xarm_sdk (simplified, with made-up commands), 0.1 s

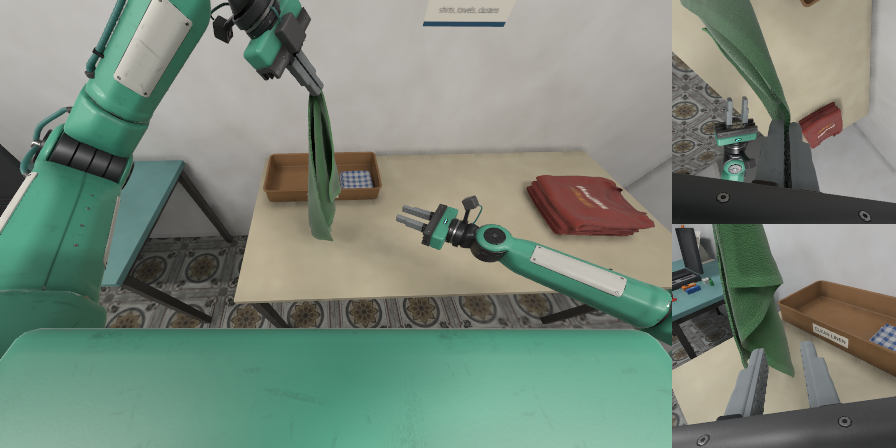R 503 -188 1114, 57 79 -21, 81 -58 1, 28. L 590 40 1404, 19 -54 -82, 77 -44 47, 2. Base. Head 0 55. Camera 127 -2 1605, 57 0 -82, 0 -100 0
right.set_servo_cartesian([503.3, -188.0, 1114.5, 176.4, -77.7, 58.1])
right.set_gripper_position(219)
left.set_servo_cartesian([589.6, 40.0, 1404.5, 150.3, 19.0, 49.5])
left.set_gripper_position(19)
base.move(0.0, 0.0, 0.0)
head.move(0.1, 54.9)

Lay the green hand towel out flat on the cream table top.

right.set_servo_cartesian([501.8, -172.4, 1118.6, 176.7, -77.7, 52.7])
left.set_servo_cartesian([589.7, 40.0, 1405.0, 150.2, 19.0, 49.4])
left.set_gripper_position(6)
base.move(0.2, -0.1, 0.0)
